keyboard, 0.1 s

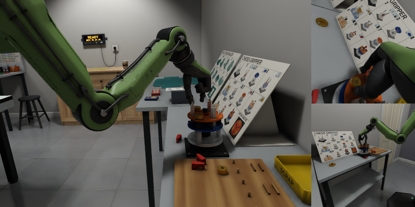R 127 195 706, 4 100 -6, 80 0 61, 19, tips 15 23 125, 15 71 126, 7 43 74, -10 41 66. Base. Camera 352, -1 27 96, 100 5 0

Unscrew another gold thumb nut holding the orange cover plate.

> x1
